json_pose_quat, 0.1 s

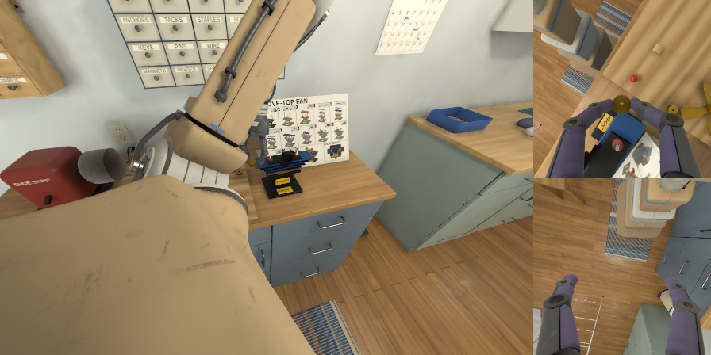R 295 -182 255, 0 0 -100, 0 100 0, 126, tips 0 -74 146, 0 74 147. L 205 513 174, -24 -19 -95, -42 90 -7, 21, tips 0 18 146, 0 -19 146. Base. Head 65 42. Camera 54 77 520, 31 67 -67, 91 -42 0
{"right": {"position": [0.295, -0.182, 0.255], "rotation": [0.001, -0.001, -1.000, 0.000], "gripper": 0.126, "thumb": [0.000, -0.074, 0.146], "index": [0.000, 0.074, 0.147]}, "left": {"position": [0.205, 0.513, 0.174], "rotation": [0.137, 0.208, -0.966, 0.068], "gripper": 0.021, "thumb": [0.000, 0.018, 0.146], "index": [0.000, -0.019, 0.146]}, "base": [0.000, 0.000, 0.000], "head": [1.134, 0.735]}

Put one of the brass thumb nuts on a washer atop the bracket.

{"right": {"position": [0.295, -0.181, 0.255]}, "left": {"position": [0.263, 0.521, 0.205], "rotation": [0.142, 0.129, -0.979, 0.063], "gripper": 0.006, "thumb": [0.000, 0.005, 0.140], "index": [0.000, 0.001, 0.138]}}
